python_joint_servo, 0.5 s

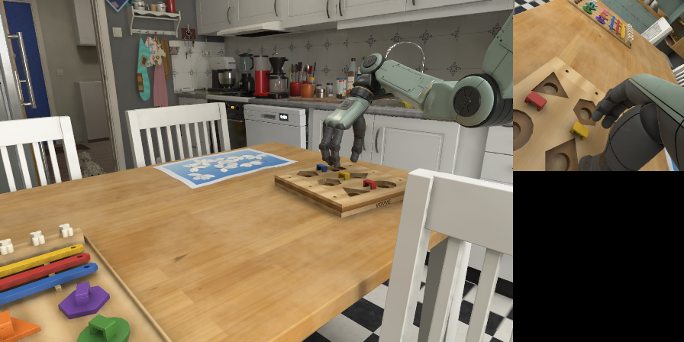R joints 51 23 83 39 -110 -90, 479 -304 85, 0 0 -100, 62 78 0, 55, tips 19 19 149, 31 93 150, 8 93 150, -13 48 80. Torso joints 661. Camera 376 633 321, 34 -90 -28, -94 -35 -2
arm.servo_j([0.885, 0.401, 1.453, 0.677, -1.920, -1.567])
arm.gripper.move(0.055)
arm.move_thumb(0.019, 0.019, 0.149)
arm.move_index(0.031, 0.093, 0.150)
arm.move_middle(0.008, 0.093, 0.150)
arm.move_ring(-0.013, 0.048, 0.080)
torso.move(0.661)

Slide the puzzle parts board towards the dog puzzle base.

arm.servo_j([0.884, 0.417, 1.516, 0.697, -1.984, -1.512])
arm.gripper.move(0.054)
arm.move_thumb(0.020, 0.020, 0.149)
arm.move_index(0.030, 0.094, 0.150)
